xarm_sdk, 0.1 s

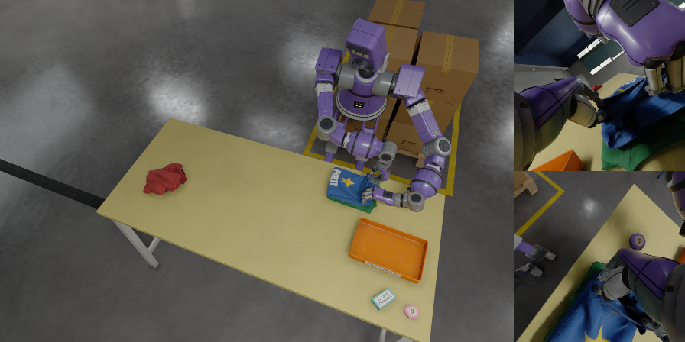R 381 152 68, 0 -59 -81, 0 81 -59, 0, tips 14 44 122, 18 57 125, 4 55 124, -13 51 122. L 515 152 68, 0 -59 -81, 0 81 -59, 0, tips 21 -49 121, 27 -59 126, 4 -49 122, -12 -49 122. Base. Camera 1453 47 1432, -54 -26 -80, -37 93 -5
right.set_servo_cartesian([380.7, 151.6, 67.9, -144.0, -0.1, -179.8])
right.set_gripper_position(0)
right.move_thumb(14.1, 43.7, 121.7)
right.move_index(18.2, 56.5, 124.9)
right.move_middle(4.2, 55.3, 124.2)
right.move_ring(-12.8, 51.3, 122.0)
left.set_servo_cartesian([514.8, 152.5, 68.1, -143.9, 0.0, 180.0])
left.set_gripper_position(0)
left.move_thumb(21.2, -48.7, 120.9)
left.move_index(27.1, -58.7, 126.3)
left.move_middle(4.1, -48.9, 122.2)
left.move_ring(-12.2, -49.4, 122.0)
base.move(0.0, 0.0, 0.0)

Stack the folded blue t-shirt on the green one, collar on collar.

right.set_servo_cartesian([380.1, 157.7, 66.1, -143.1, 0.3, -179.8])
right.move_thumb(19.0, 67.7, 109.6)
right.move_index(19.4, 39.5, 117.5)
right.move_middle(4.8, 48.1, 121.1)
right.move_ring(-12.8, 52.1, 122.0)
left.set_servo_cartesian([516.4, 158.6, 66.1, -143.4, 0.2, 180.0])
left.move_thumb(19.4, -69.0, 109.5)
left.move_index(20.0, -37.8, 117.4)
left.move_middle(4.8, -46.7, 120.4)
left.move_ring(-12.2, -49.3, 121.9)
base.move(0.0, 0.1, 0.0)
